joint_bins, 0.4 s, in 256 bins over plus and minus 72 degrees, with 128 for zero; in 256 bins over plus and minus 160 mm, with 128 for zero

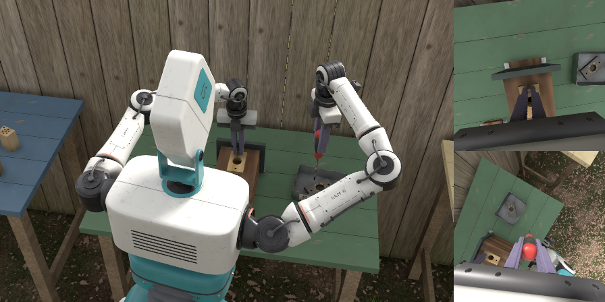R joints 128 51 -101 92 -65 108 -75, 440 -290 363, 0 -1 -100, -89 -46 0, 29. L joints 100 2 -104 57 -72 81 61, 552 -9 160, 0 -5 -100, 14 -99 5, 10. Torso joints 330. Base. Camera -804 -384 1489, 69 21 -69, 30 -95 0

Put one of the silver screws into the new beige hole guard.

128 128 128 128 128 128 128 0 128 128 128 128 128 128 128 49 128 128 128 128
